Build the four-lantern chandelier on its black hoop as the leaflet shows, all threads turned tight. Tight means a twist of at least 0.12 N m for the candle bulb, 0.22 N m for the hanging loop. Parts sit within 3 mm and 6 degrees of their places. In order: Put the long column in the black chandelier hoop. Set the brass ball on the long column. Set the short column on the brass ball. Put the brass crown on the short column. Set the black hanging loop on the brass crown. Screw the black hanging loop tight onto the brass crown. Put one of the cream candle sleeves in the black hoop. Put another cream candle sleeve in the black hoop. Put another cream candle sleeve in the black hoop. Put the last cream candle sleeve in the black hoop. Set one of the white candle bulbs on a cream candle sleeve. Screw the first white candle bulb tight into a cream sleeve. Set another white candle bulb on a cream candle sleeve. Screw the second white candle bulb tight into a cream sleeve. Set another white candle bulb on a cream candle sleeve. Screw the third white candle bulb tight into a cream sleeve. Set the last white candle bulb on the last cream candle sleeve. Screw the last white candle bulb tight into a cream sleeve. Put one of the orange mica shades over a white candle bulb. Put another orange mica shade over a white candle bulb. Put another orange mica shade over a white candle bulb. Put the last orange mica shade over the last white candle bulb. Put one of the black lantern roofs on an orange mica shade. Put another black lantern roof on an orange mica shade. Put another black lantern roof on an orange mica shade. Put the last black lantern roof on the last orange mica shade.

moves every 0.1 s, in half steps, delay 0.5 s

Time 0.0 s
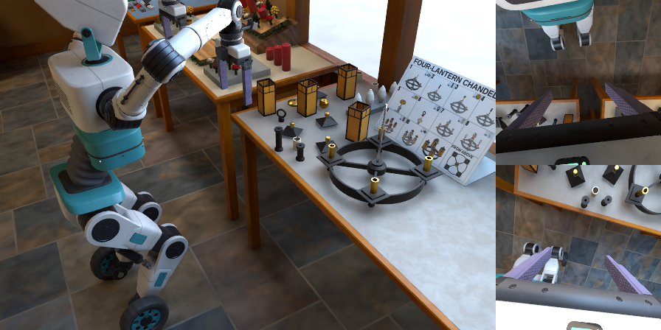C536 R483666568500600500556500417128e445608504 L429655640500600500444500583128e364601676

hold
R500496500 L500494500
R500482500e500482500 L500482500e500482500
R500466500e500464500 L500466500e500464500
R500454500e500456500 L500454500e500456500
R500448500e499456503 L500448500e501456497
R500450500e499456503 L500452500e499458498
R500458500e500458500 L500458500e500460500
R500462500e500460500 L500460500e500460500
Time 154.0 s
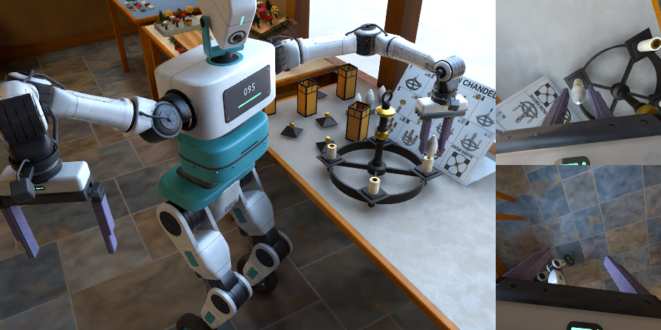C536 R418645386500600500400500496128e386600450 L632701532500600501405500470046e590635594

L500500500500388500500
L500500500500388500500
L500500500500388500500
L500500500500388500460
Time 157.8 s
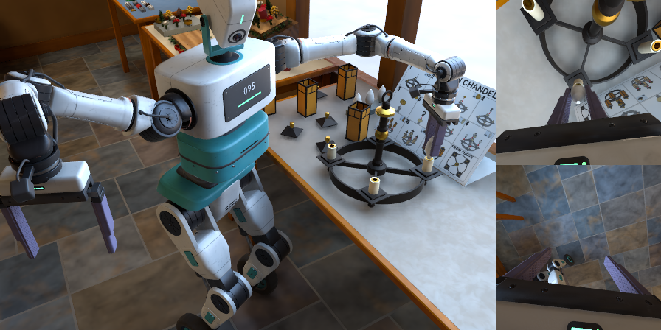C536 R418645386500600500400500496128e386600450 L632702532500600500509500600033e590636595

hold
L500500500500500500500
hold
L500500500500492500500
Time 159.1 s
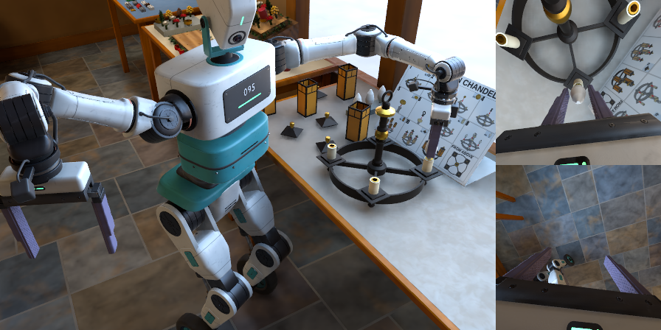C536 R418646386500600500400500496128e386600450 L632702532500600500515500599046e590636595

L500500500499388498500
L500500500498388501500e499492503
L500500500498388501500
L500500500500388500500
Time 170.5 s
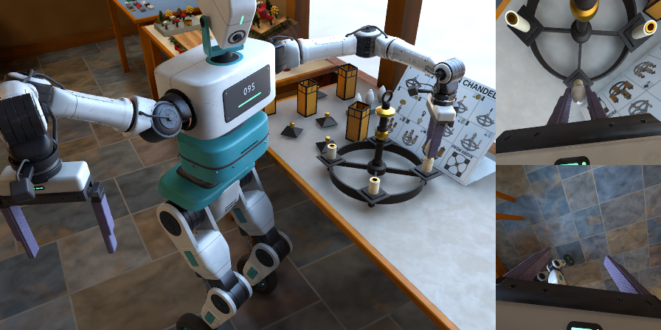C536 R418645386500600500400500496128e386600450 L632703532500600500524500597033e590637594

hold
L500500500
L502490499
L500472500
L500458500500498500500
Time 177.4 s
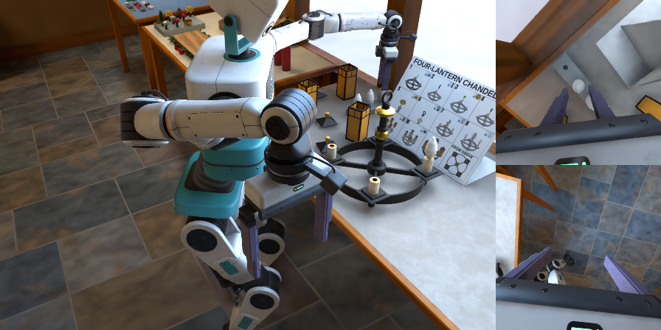C536 R513645380500600500416500446128e452600419 L627713661500600500494500400049e553643650

L500500500500500500462
hold
hold
hold
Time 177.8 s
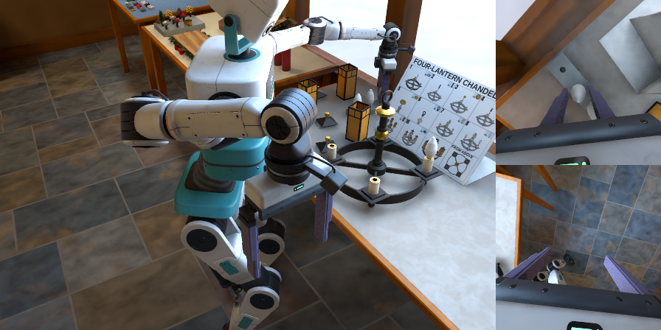C536 R513645380500600500416500446128e453600419 L627722661500600501494501400048e553646650

hold
hold
hold
hold
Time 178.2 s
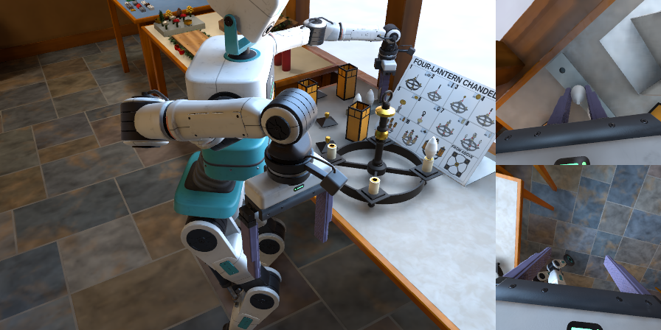C536 R513645380500600500416500446128e453600419 L627723661500600501494501400033e553646650

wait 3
L500486500
L500470500
L499458498
L499450494
L494436483
L489424470498498501500e482462515
L483424457
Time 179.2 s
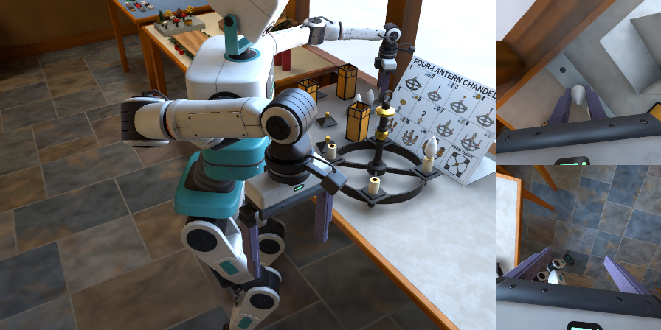C536 R513645380500600500416500446128e453600419 L627719661500600501494501400033e553645650

L478432442
L473436427
L467438412500498500500
L460442402
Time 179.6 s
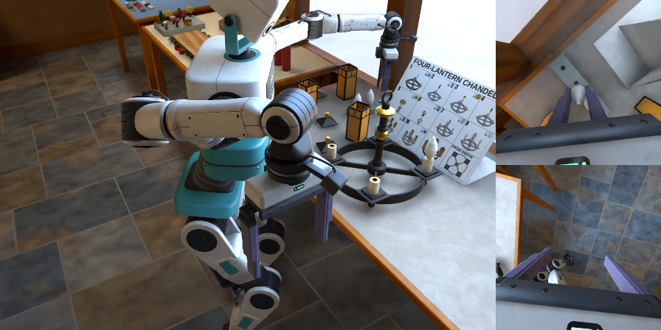C536 R513645380500600500416500446128e453600419 L626706657501600501495501400033e550639653

L455448395
L451456393
L448462390
L445468389e509480487
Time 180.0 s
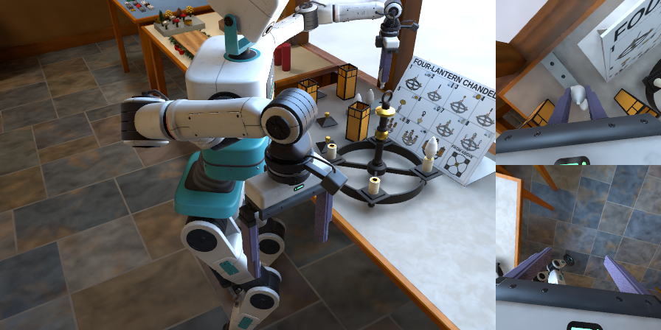C536 R513645380500600500416500446128e453600419 L620691642501600501495501400033e546633656

L444472387e517478479
L441478389e522482475
L439484389e523482472
L437490390
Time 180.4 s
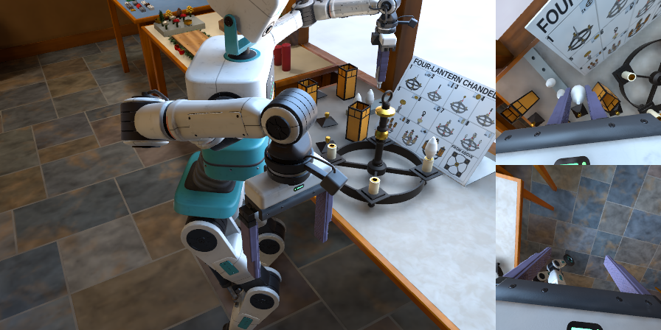C536 R513645380500600500416500446128e453600419 L609681619501600501496501400033e546630656

L436498388
L437504386
L440510387497498503500
L446518386
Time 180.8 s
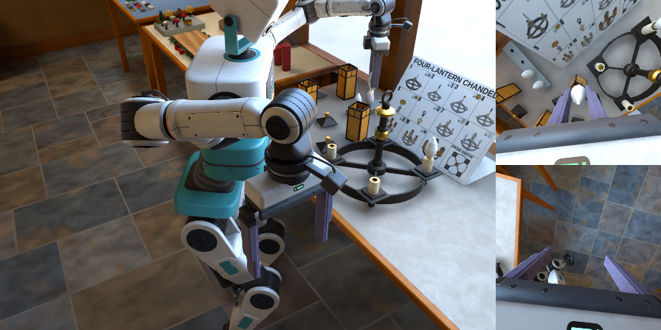C536 R513645380500600500416500446128e452600419 L597676595501600501496501400033e550625651

L454526385498496501500e540484418
L467534383498494501500
L478540383498494501500
L493550387497492499500
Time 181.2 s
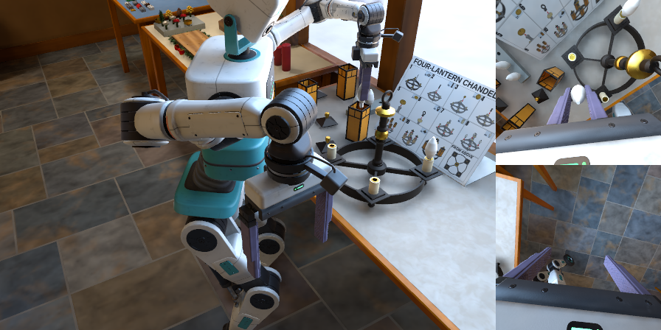C536 R513645380500600500416500446128e453600419 L583677571501600501496501400033e558622640

L507552394497490499500
L515546412497490499500
L517538431497492499500
L515526456497494499500
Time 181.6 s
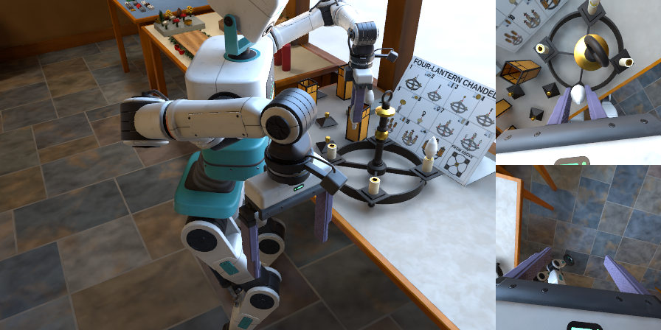C536 R513645380500600500416500446128e453600419 L575684546499600501500501400033e566620619

L512514477
L507506492499498498500
L504502498
hold
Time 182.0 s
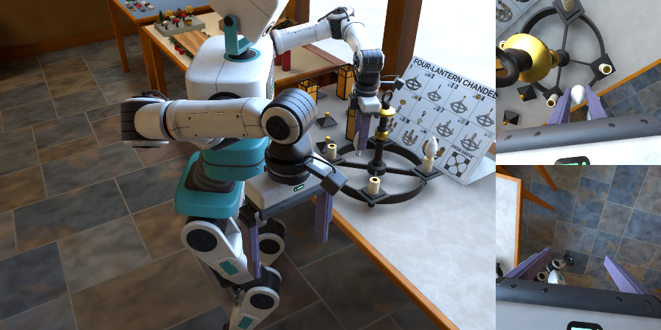C536 R513646380500600500416500446128e452600419 L577694526499600501507501400033e570625601

hold
L508498483
L516500462
L524502441
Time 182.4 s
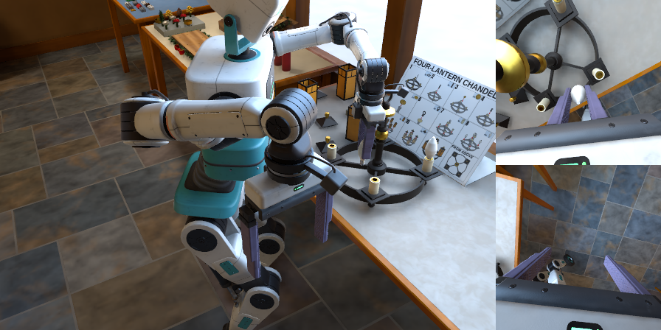C536 R513645380500600500416500446128e452600419 L578696523500600500509500400033e571626598

L528502432
L522506446
L514512467
L509512485
L503510497
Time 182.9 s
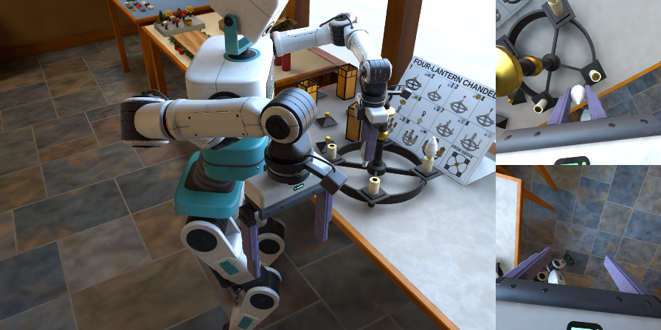C536 R513645380500600500416500446128e452601419 L581696518499600501509501400033e570627590

L500510500
L500512500
hold
hold
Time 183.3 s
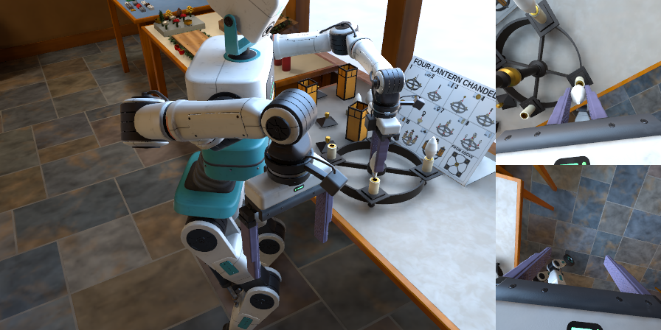C536 R513646380500600500416500446128e452600419 L585697508500600501509501400033e569628581

L500500500
hold
hold
L500506500
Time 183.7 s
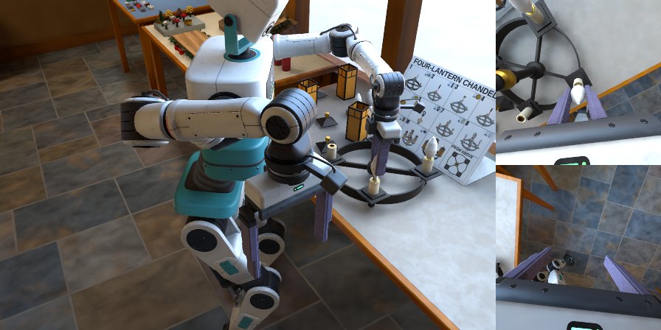C536 R513645380500600500416500446128e452601419 L585700508500600500509500400033e569630581

L502510499500508500500
L502508499500550500500
L501504497500594500500
L501504497500614500500
L502504499500618500500
L502504499500618500500
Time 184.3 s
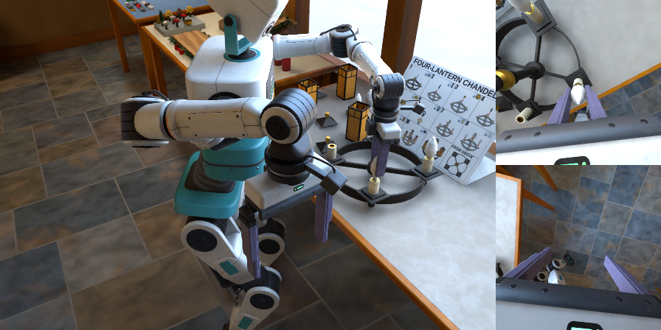C536 R513645380500600500416500446128e453601419 L585701508500600500508500400033e569630581

L502504499500618500500
L502504499500618500500
L502504499500618500500
L502504499500618500500
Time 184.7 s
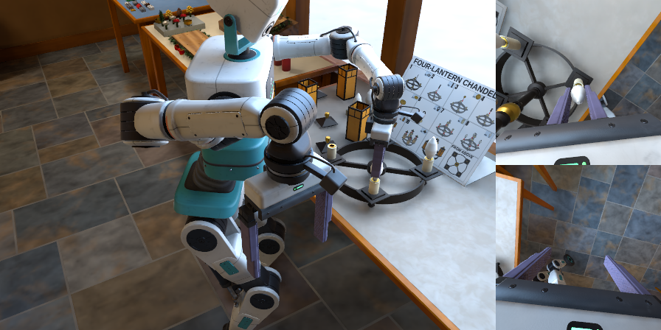C536 R512645380500600500416500446128e453601419 L585701508500600500443500418033e569632581

L502504499500618500500
L504504498500618500500
L504504498500618500500
L504504498500618500500
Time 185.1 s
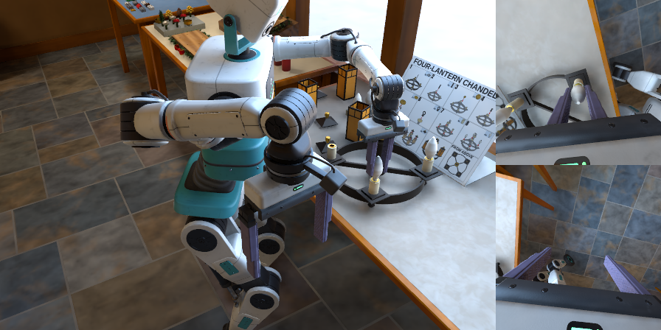C536 R512645380500600500416500446128e453601419 L585701508500600500400500492033e570633581

L504504498500618500500
L504504498502618499500
L504504498502618499500
L504504498500618500500
